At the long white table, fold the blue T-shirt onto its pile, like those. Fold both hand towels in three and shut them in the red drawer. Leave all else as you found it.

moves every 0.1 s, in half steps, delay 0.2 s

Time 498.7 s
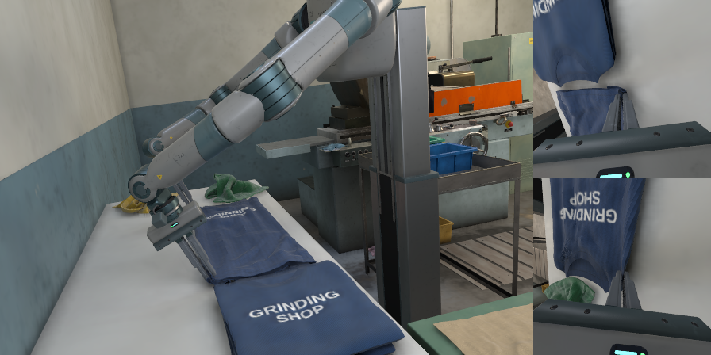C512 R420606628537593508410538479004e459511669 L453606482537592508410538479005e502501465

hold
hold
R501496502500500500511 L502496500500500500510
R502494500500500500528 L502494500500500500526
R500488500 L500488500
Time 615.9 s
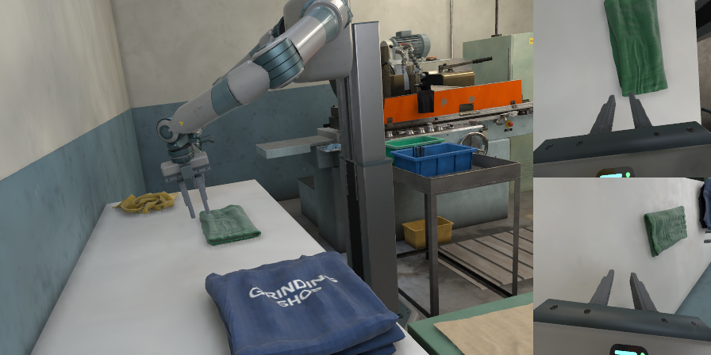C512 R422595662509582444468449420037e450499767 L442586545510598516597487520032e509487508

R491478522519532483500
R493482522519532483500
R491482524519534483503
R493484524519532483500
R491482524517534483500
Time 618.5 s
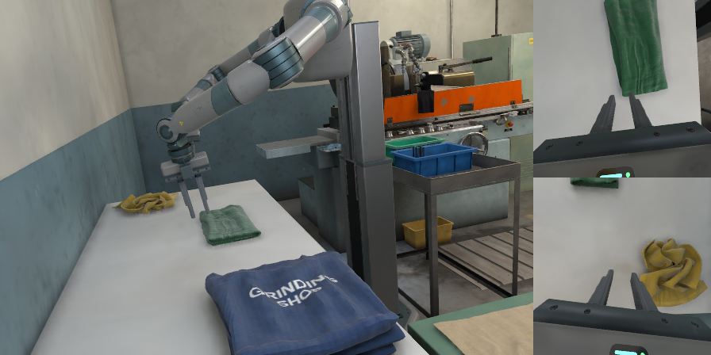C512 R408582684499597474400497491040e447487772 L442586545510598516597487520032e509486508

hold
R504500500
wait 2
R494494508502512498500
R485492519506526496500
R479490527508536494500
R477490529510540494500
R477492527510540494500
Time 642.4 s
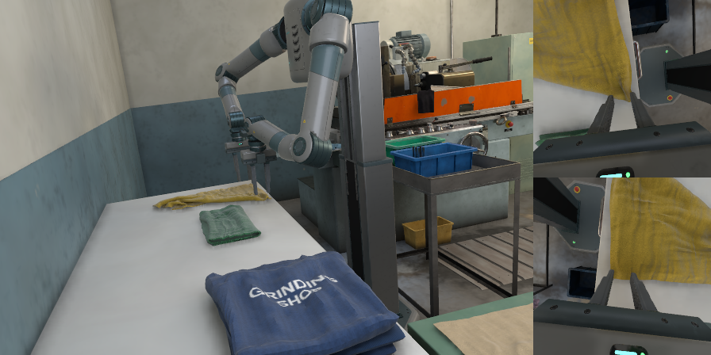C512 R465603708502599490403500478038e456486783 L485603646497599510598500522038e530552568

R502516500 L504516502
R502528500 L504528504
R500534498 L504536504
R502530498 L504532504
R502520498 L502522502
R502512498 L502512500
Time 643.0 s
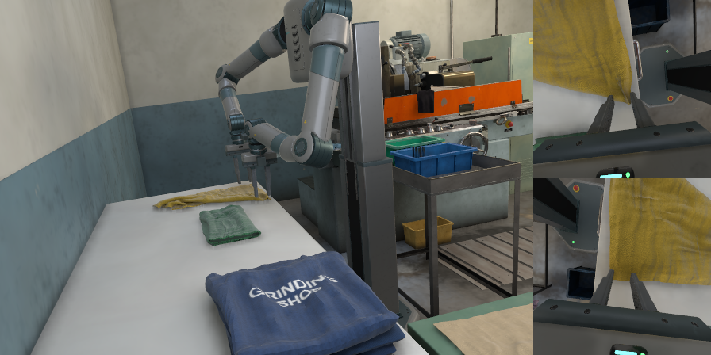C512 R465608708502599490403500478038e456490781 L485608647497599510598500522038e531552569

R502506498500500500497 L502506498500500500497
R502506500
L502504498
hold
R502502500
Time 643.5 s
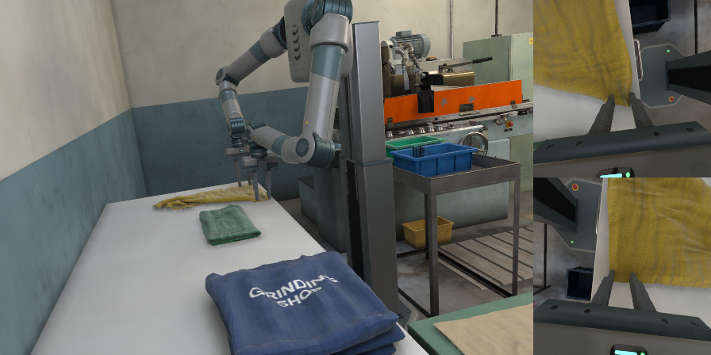C512 R465610708502599490403500477035e456490781 L485610647497599510598501522035e532552569

hold
hold
L502502498
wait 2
R502502500500500500490 L502502498500500500490
R502502500500500500490 L502502498500500500490
L502504498
hold
R502502500500500500493 L502502498500500500493
hold
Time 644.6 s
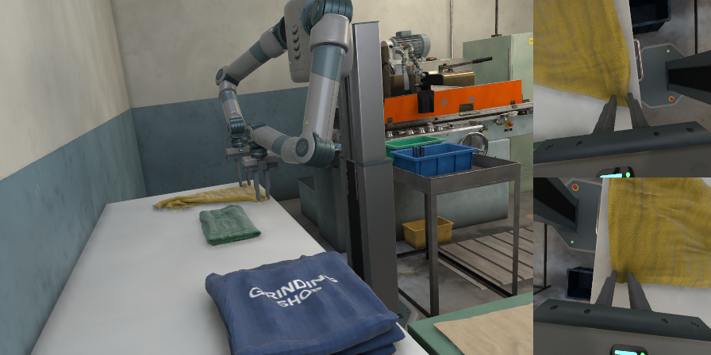C512 R465610708502599490403500477026e456490781 L485610647497599510598501522026e532553569

hold
R504504500 L504504498
R504502500500500500493 L504504498500500500491
hold
hold
R502504500
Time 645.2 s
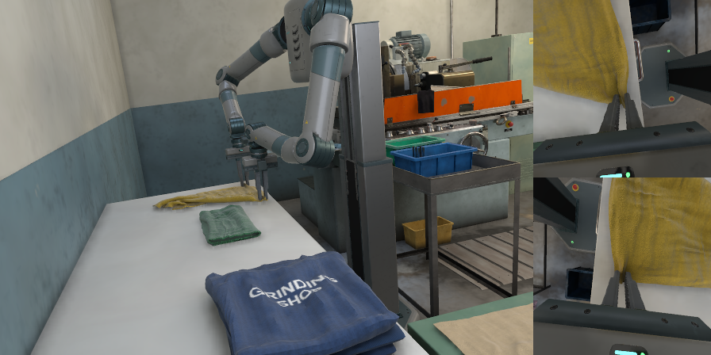C512 R465610708502599490403500477012e456490781 L485610648497599510598501522012e532553569

R502504500500500500495 L504502498500498500495
R502502500
L502504498
hold
hold
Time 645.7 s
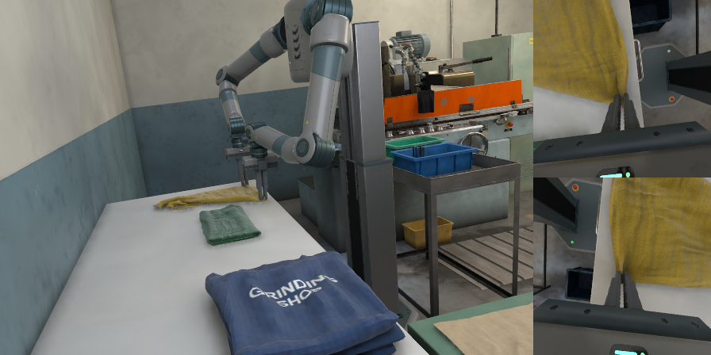C512 R465610708502599489403500477007e456490781 L485610648497599510597501523007e532553569

hold
R502504500
hold
hold
R504502500
hold
L504502498
hold
R502504500
L504504498
R502502500
hold
hold
hold
R502504500
hold
R502502500
hold
hold
hold
R502504500
hold
R502502500
hold
hold
hold
R502504500
hold
R502502500
hold
hold
hold
R502504500
hold
R502502500
hold
hold
hold
R502504500
hold
R502502500
hold
hold
R502504500
hold
hold
R502502500
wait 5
R502504500
hold
hold
R498490500498500502500 L496490496502500502500e510504504
R492474498498502504500 L490474492502500504500e516506509
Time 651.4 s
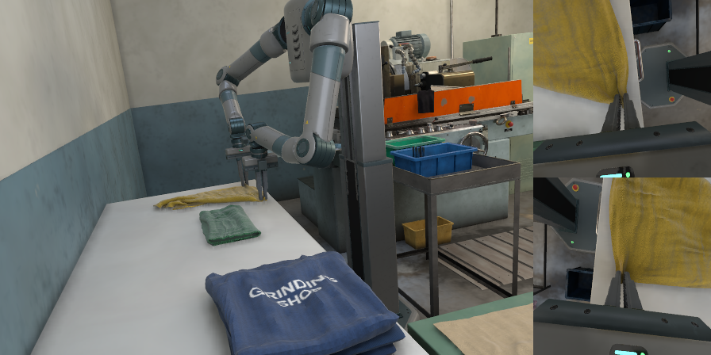C512 R465610708502599489403500477007e456491781 L485610648496599510597501523007e532553569

R482450497494502508500 L478450489502500508500e510504506
R474430493492502510500 L470432487502500512500
R466416491490500512500 L459418485503500514500
R460410489491500514500 L451412484503500516500
R454408490493502514500 L445408482503500516500e456484488
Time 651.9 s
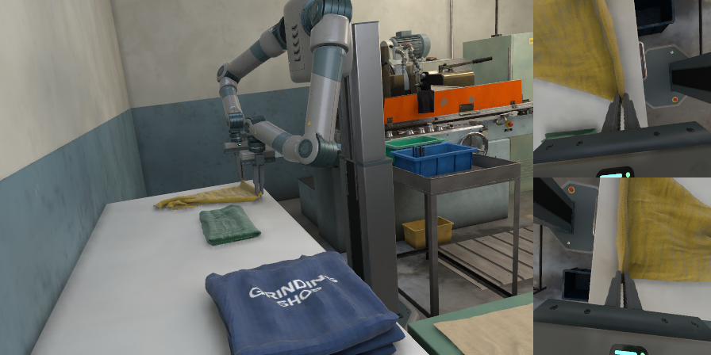C512 R462602707498599486403495478006e458487785 L481602646492599511597505523007e534553570

R450408488493502514500 L441410482503500516500e449482486
R447410486491502514500 L439410480503500516500e445480486
R445412484491500514500 L437414480503500516500e448480490
R445414486490500512500 L435414480503500516500e448478492
R443414484492500512500 L435414482503500516500e444476494
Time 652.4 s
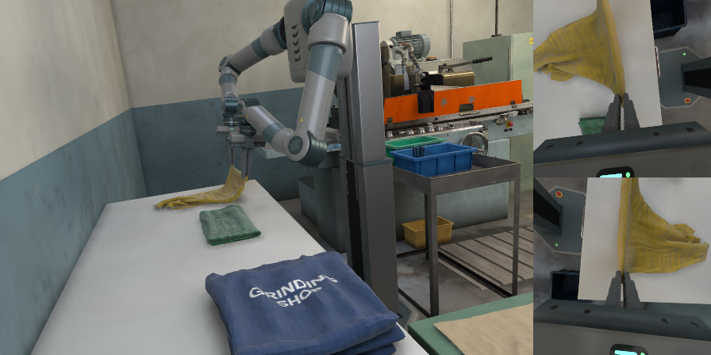C512 R450582705487597479404483480006e462475793 L468582642480597513596517523007e524550567

R443414486492502512500 L433414482503498516500e442474496
R441414484493502514500 L435414482501498514500
R441414484495502514500e500458508 L435414480499498514500
R441414484497502514500e496460504 L435414480497498514500
R441412482497502516500e494460502 L437412480497498516500
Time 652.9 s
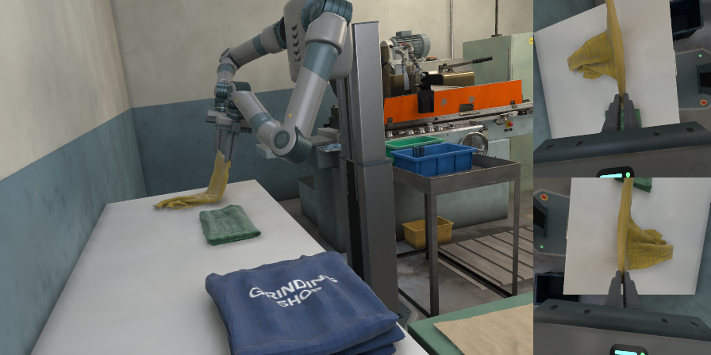C512 R438565702478594474405473482006e463466796 L454565639470594514594526524007e512544567

R441410482497502516500 L437412480497498516500
R441410484497502516500 L437410482497498518500
R441410484497502516500 L437410482497498518500e436456502
R441410484497502516500 L437410482497498518500e436454498
R441410484497500516500 L437410482497498516500e434448494
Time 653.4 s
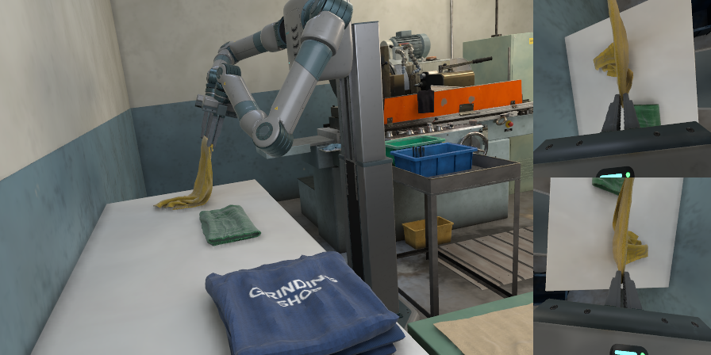C512 R427549699469591473408464484006e463460796 L442549636461591512590536524007e501539567

R439410482497500516500 L437412482497498516500e434442490
R439410482497502516500 L437410482497498516500e433436484
R437410482497502516500 L437412482497500516500e435428478
R437412482497502514500 L437412480497500514500e439430480
R437412482497502514500 L435412480498500512500e446434488
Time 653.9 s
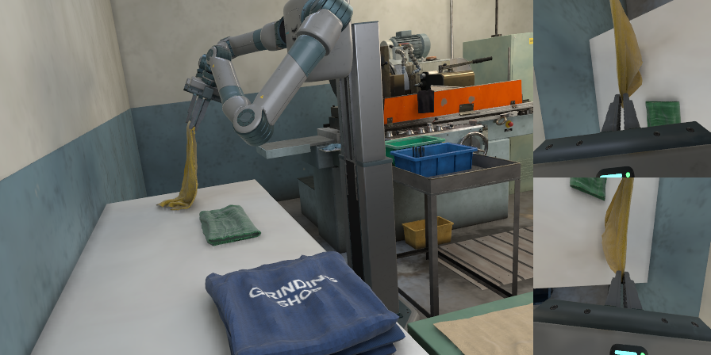C512 R414531696459586471413454485006e462454796 L428531632450586509585546524007e488528566

R437414480496502512500 L435414480498498512500e450438494
R435414480496500512500 L433414480498498510500
R433416480498500510500 L433416480498498510500
R433418480498500510500 L433416478498500510500
R431418478498502508500e475466475 L433420478498500510500
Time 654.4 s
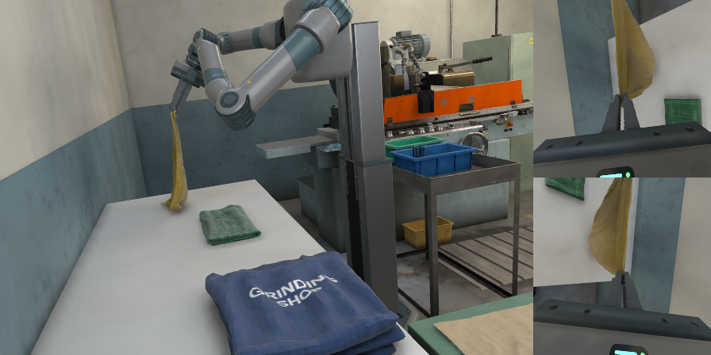C512 R399512692451581469417446487006e459446793 L413512628443582507581554524007e475512564

R431420478498502508500e475464473 L431420476498500508500
R429418479498502508500 L429420479498498508500
R429420479 L429420479
R429422479498500506500 L431422478498498506500e466434499
R433426480498500506500 L433426480498500506500e470436499
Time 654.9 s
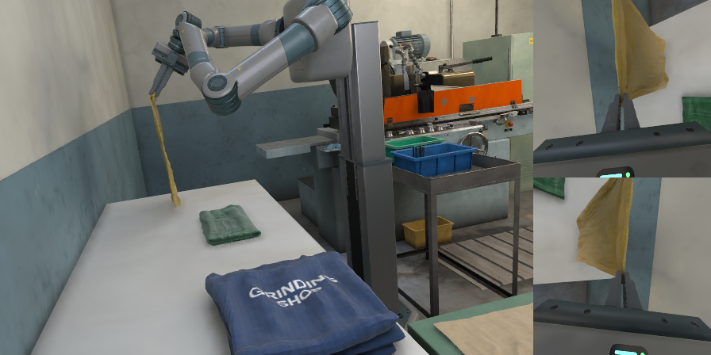C512 R384496688447579468420441489006e454439787 L398495624439579506578558524007e467500565

R437432480 L437432480e474440499
R447442484 L447442482500500506500e480452501
R459454485500500504500 L461456485
R478472491 L478472491
hold
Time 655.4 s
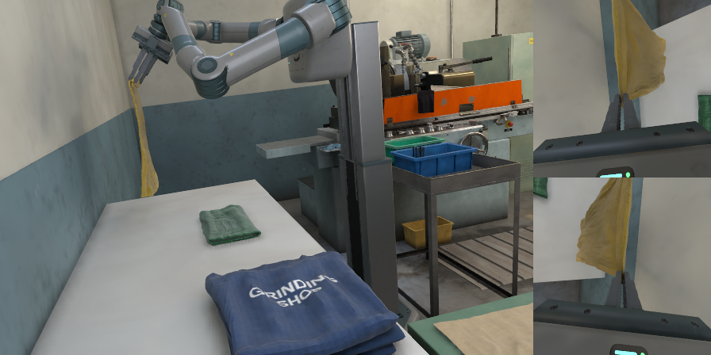C512 R371484685445577468421440489006e450434782 L386484621437578506576560523007e462489565

hold
hold
hold
hold
R502498498
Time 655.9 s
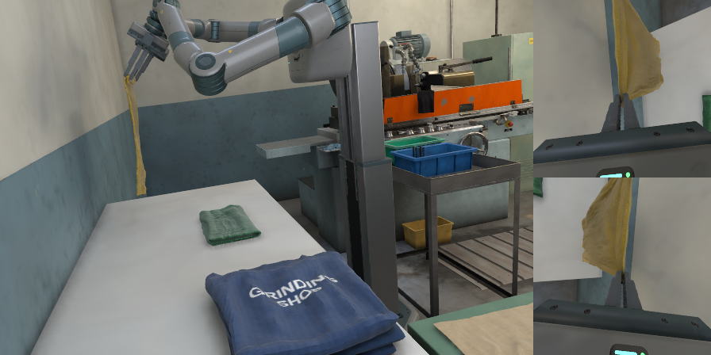C512 R369481685445577468422439489006e449433780 L383481621436577506576561524007e461487565

hold
L504498496
hold
hold
hold
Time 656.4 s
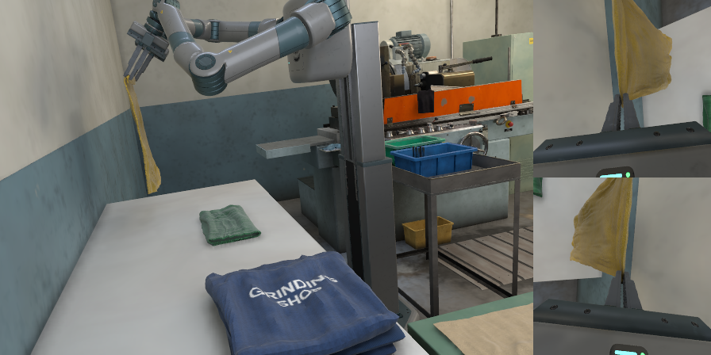C512 R369481684444577468422439489006e449433780 L383481620436577506576561524007e461487565

hold
hold
hold
hold
R492498496 L492498494
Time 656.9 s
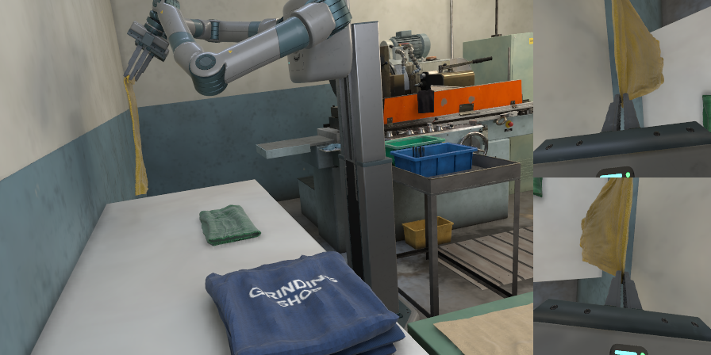C512 R369481684444577468422439489006e449433780 L383481620436577506576561524007e461487565

R478500493 L478500491
R458504488 L457504486
R441512484 L441512482
R431522480e464508453 L431520480
R429530481500502500500e464510451 L429530481
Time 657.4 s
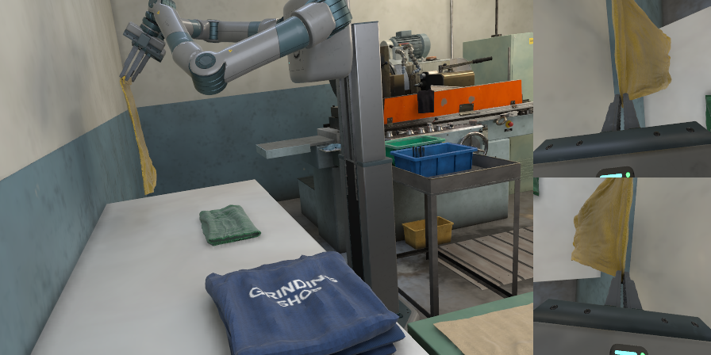C512 R363482683445577467422439489006e446434777 L377482619437577506576561524007e461486565

R435542482 L435544482
R445554486500502500500 L445556484500498502500
R460568489500500500500 L460570489e508526506
R474576493502500498500 L474578493500500500500e512534504
R486584497 L486584495500500498500e516538499
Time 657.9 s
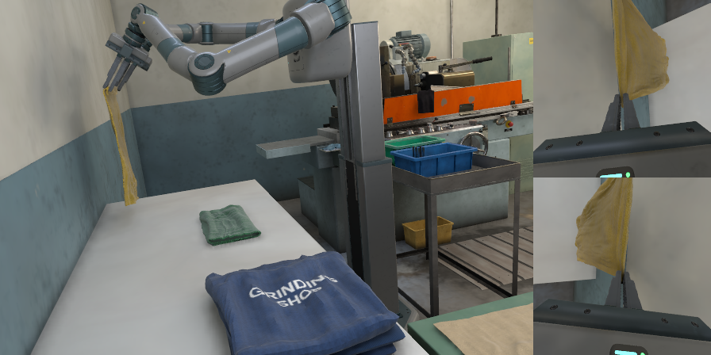C512 R350490680445577468421439489006e441436770 L365490616437577506576560524007e460486566

R498586498502500496500 L498586496500500496500
R512584500502500496500 L512586500502500496500
R526582503502500496500 L526584503502500494500
R540578507502500494500 L540580507502500494500
R550574508502500494500 L550574508500500494500
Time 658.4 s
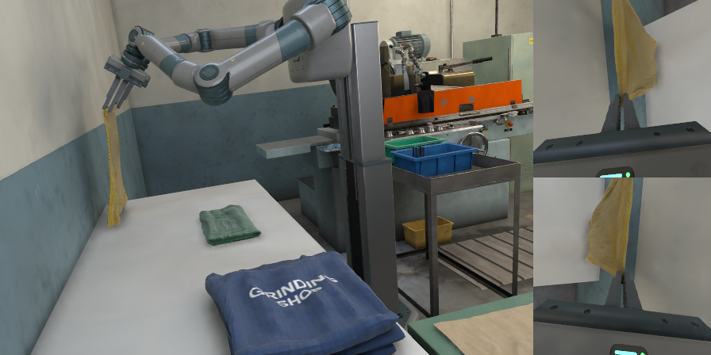C512 R349510680448579469419442489006e438445767 L363510616439579506578558524007e465497566

R558568512502500494500e508524514 L558570510500500494500e530546489
R564564512504498494500 L564564512500500492500
R569560514504498494500 L568560512502502492500
R573558513504500492500 L573558513502502492500
R573554515504500492500 L573554513502502492500
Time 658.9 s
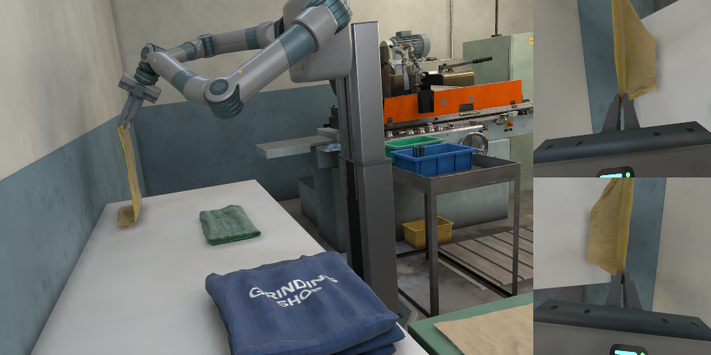C512 R358523682451582470417445487006e439450770 L373523618442582506580555524007e470505565

R575552515504500492500 L575552515500500492500
R577550515502500492500 L577550515500500492500
R577550515502500492500 L577550515500500492500e532538495
R579550515504500494500 L577550515500500492500e532536493
R577548515504500494500 L577550513500500492500e532534493
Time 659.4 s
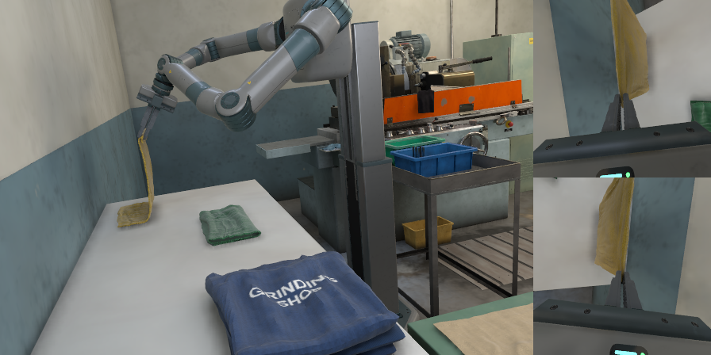C512 R374536686456585471414450486006e444455777 L389536621447585507583550524007e479517563

R579548515504498494500 L577550513500500492500e536536497
R573546513504498494500 L573546513500500492500e534534499
R554532510 L552534510
R530518505502500496500 L530518505
hold
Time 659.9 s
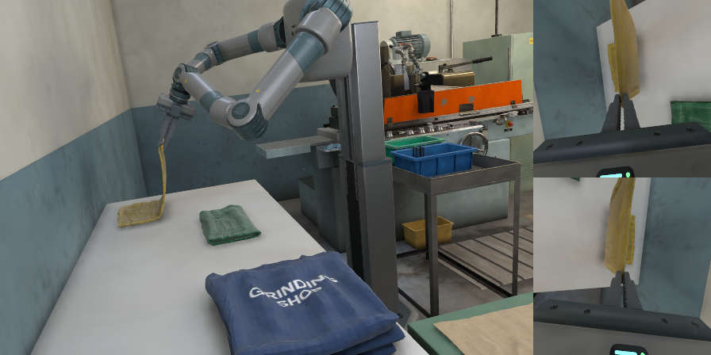C512 R389546689459587473412454484006e448460781 L403546625451587507586546524007e486524562

hold
hold
hold
R526514505500500498500 L528514505500500496500
R550532510502500496500e508512510 L550532510
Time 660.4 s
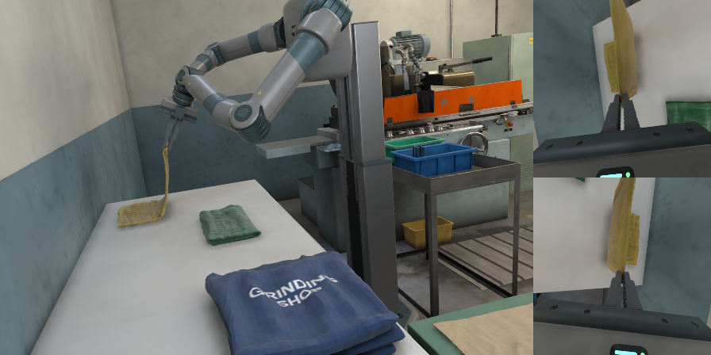C512 R390547689460588473412455484006e448460782 L404547625452587507586545524007e487525562

R569550514e510518510 L569550514500500494500
R573554513504500494500e510524510 L571554513500500494500
R570556511504500494500e510530508 L568558512500500492500
R568560512504500494500e510534506 L568560512500500492500
R567560514504500494500 L566562512500500492500
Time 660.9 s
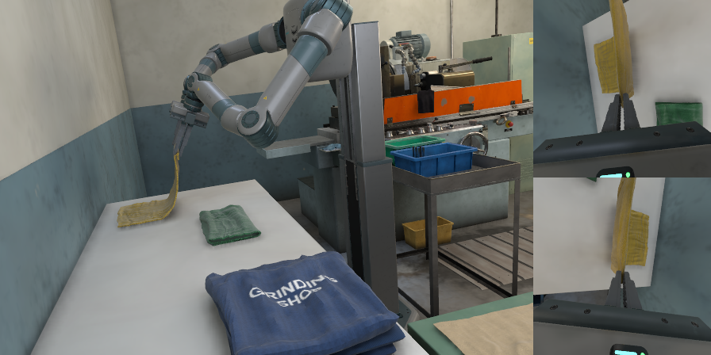C512 R401556692463589474411458484006e450464784 L416556628455589507587542524007e493531562

R567562514 L566562512500500494500
R567560514504500496500 L567562514500500494500
R567562514504500496500 L569562514500500494500e546528498
R567560514504500496500 L567562514500500494500e544526498
R567562514504500494500 L566562512500500494500e544524498
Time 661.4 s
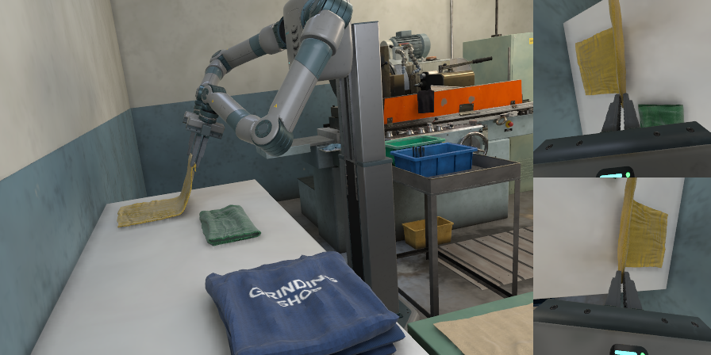C512 R413567694466591476409461483006e453470785 L427568630459591506589538524007e501537562

R567562514504500494500 L566562512498500494500e546526502
R567560514504500496500 L569560514498500494500e548528506
R569558514504500496500 L567558514498500494500e563538522
R569558514504500496500 L569558514500500494500e569542526
R571556513504500496500 L571558515500500494500e575542529
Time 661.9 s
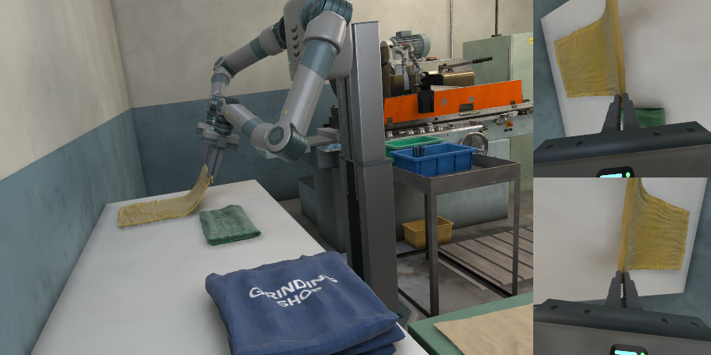C512 R428582698469593479408465482006e456479786 L442582633463593505591535523007e514544563

R571556513504500494500 L571556513500500494500e579540533
R573554515504500494500 L573554513498500494500e575534531
R573552515506500494500 L573554513498500494500
R575552515 L575552515498500494500
R577548515504500494500e516536497 L577550515500500492500e575524527
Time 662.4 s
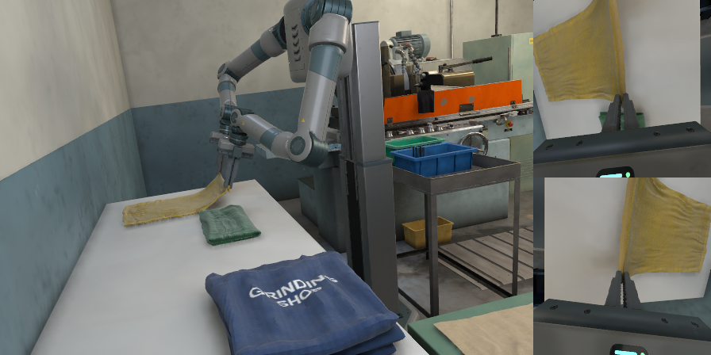C512 R442594701473594481407470481006e459487786 L456593637467594505592531523007e530552569

R575544515504500494500e516532497 L575544513500500492500e575522529
R571538513504500494500 L571540513e567518524
R560532512504500496500e524534503 L558532512498500496500
R546526508e536536513 L546526508498500496500
R528514505502500498500e532528513 L530514505
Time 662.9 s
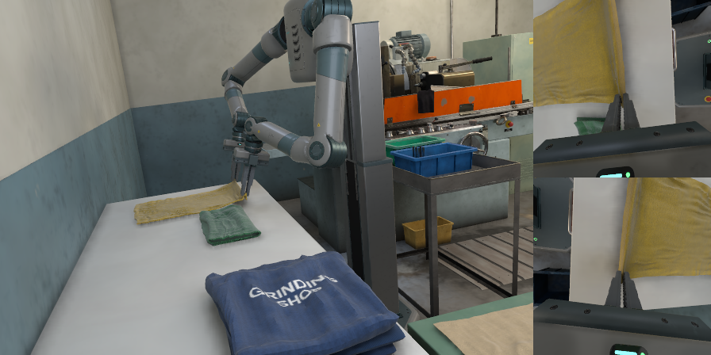C512 R456603704477596484406474480006e463494786 L470603640471596504594527523007e543556573

hold
hold
hold
hold
hold
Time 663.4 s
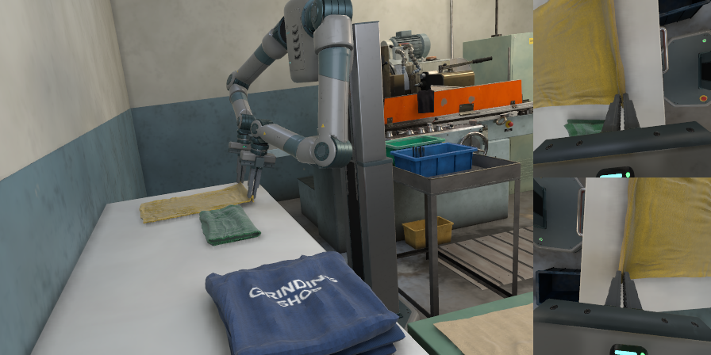C512 R459605705477596484405475480006e467497788 L474605641473596504594526523007e546556574

R504498500
L500498500
hold
hold
hold
hold
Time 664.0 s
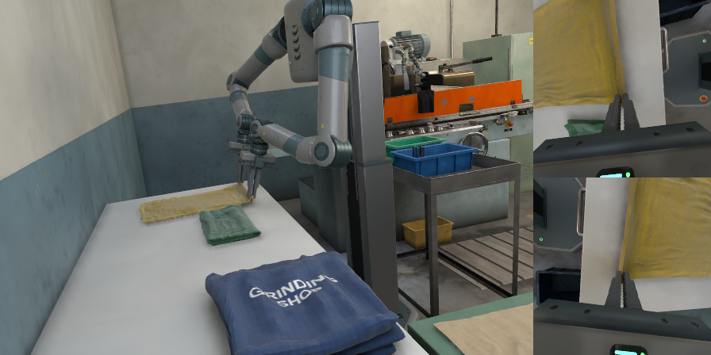C512 R460605705478596485405475480006e468497788 L474605641473596504594526523007e545556574

R504500500500500500511e510508504 L506502500502500500510e510502506
R508502500500500500522e520514509 L510502500502500500521e518504509
R512500502e530518513 L514500501e520504511
R514494501500500502507e533516515 L516494501500500500507
R516482503e527506517 L518484503
R518470503 L516472501
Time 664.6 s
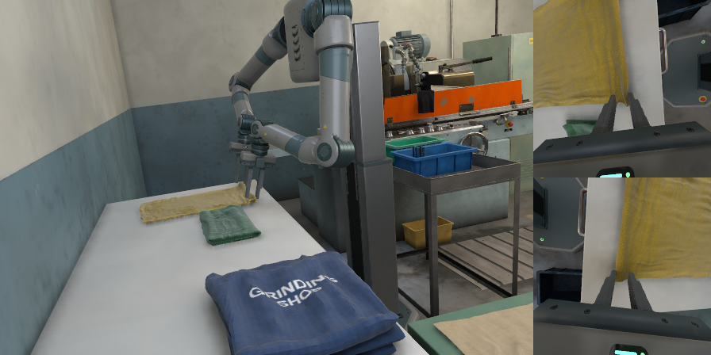C512 R461605705478596485405475480035e472500790 L475605641473596505594525523035e548557575

R514454501500500500500 L512456502
R508446500 L508446500
R504456498 L504456500
hold
hold
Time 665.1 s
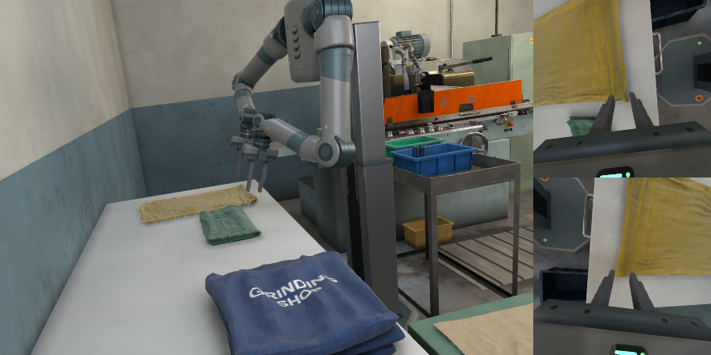C512 R463597706477596485405475480035e474497793 L477597642473596505594525523035e548557577

hold
L502498498
hold
R494496496 L494496496
R482494493500500498500 L482494493500500498500e476496495
R461490485502500496500 L460492487502500496500e456494496
R441488478502500494500 L439490482502500494500e440492498
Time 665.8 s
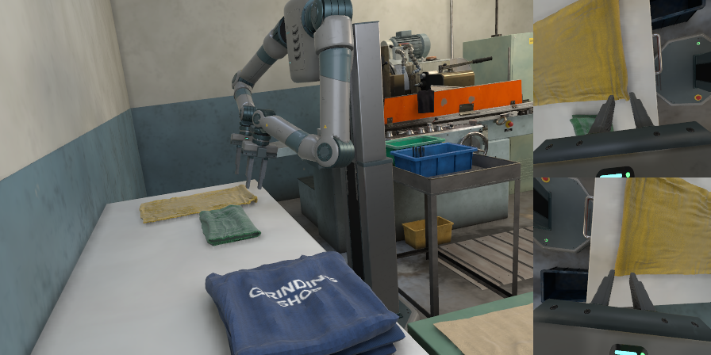C512 R462596705478596484405475480035e473497793 L476596641473596504594525523035e547557577

R423486471502500492500 L423488479502502492500e428490501
R411486469502500490500 L411486475502502490500e420486503
R405486467502498490500 L407488473504502490500e414480503
R403488467504498490500 L403490473504500490500e414478503
R403492465504498490500 L405492473504500490500e414476505
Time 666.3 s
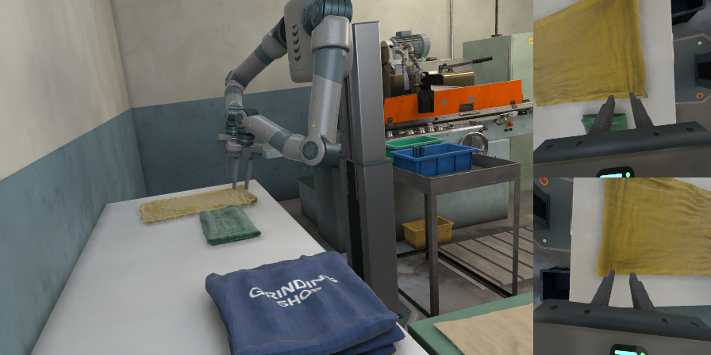C512 R447594700484598486404481480035e464494787 L461594637479598506596519522035e533555577

R403494465502500490500 L405494475502500490500e416474507
R403496467502500490500 L405496473502500490500e416470507
R401498470502500490500 L405498475502500492500e418468509
R401502470502500490500 L405502475504500492500e420466509
R401504468502500490500 L407504475504500492500e422464511
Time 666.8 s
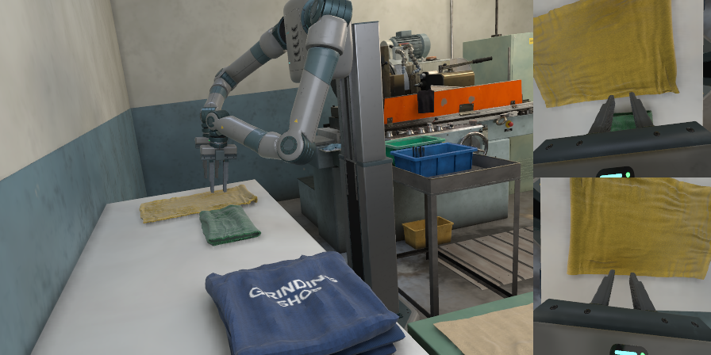C512 R428593695491599487403488479035e455491779 L442593633486599507597512522035e519550578

R401508468504500492500 L409508475504500492500e422460513
R401508470504500492500 L411510477502502492500e422456515
R405512471504500492500 L415512477502502492500
R409512473502500494500 L417512479502500494500
R421512477502498494500 L429512481502500494500
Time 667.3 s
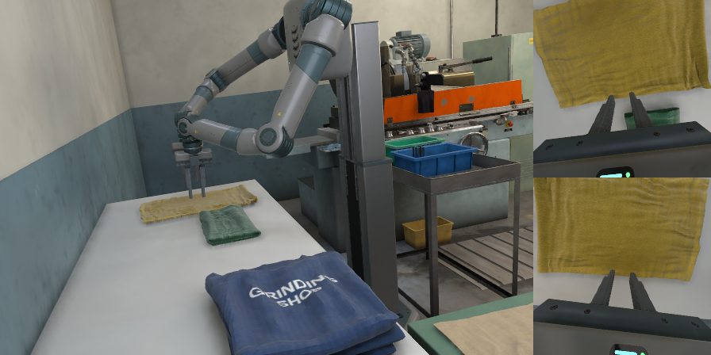C512 R405596688499599489402497478035e443491762 L421596628494599509597504522035e500541581

R437510480 L443510484
R458508488 L464506487500500498500
R478504493500500500500 L482502493
L494498498
hold
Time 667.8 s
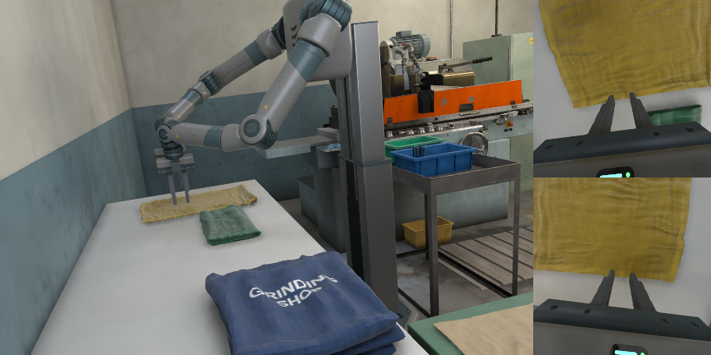C512 R392598684502599490403500478035e439493751 L410598625498599510598500522035e490535584

hold
hold
R502500498 L502502498
R502520500 L506522498
R502542504 L508544498
R504560506 L510564498
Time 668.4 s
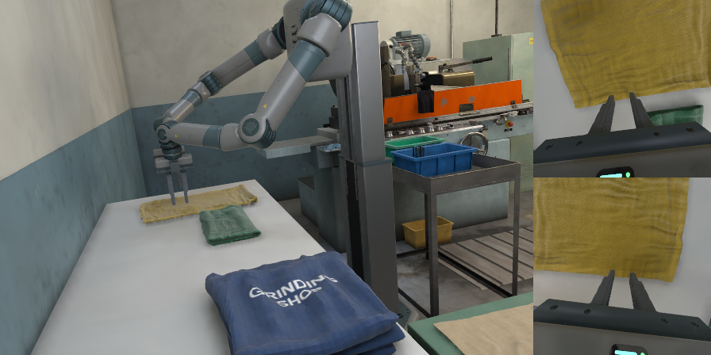C512 R392598684502599489403500478035e439493751 L409598625497599510598501522035e490535584

R502564506 L510566496
R502548504 L508550496
R502530502 L506528498
R502512498 L504512500
R502508500
